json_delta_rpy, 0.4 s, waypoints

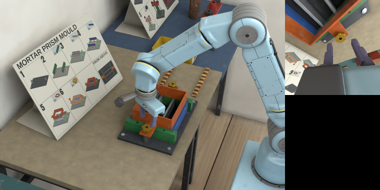R 511 96 914, 4 0 -100, -87 49 -4, 44. Camera 102 1130 1893, 29 -72 -63, -92 -39 2

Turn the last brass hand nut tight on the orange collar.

{"arm": {"position": {"x": -22.1, "y": -2.3, "z": 89.9}, "rotation": {"roll": -2.9, "pitch": -12.6, "yaw": 23.5}, "grip": 0.84}}
